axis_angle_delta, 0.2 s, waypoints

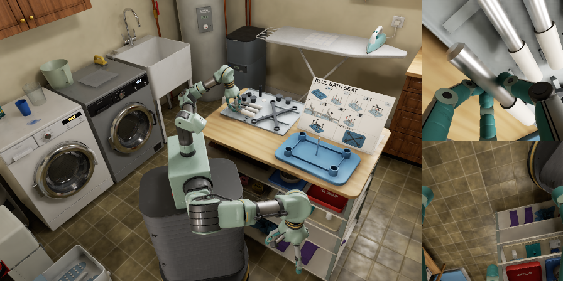R 334 -455 964, 0 0 -100, 0 100 0, 142, tips 0 -82 147, 71 41 147, -71 41 147. L 338 539 915, 20 -11 -97, 77 64 9, 17, tips 0 16 149, 6 -16 148, -9 -15 150. Base. Camera 68 -1017 1952, 5 78 -63, 99 -13 -9

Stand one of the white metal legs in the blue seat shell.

right position: 0.0 0.0 0.0; rotation: 0.76 -0.64 -0.03 0.1
left position: 4.2 -4.5 3.8; rotation: 0.48 -0.49 -0.73 12.3; gripper: 0.2; thumb: 0.0 -3.7 -2.5; index: -1.2 2.5 -1.1; middle: 1.1 2.2 -0.9
base: 0.0 0.0 0.0
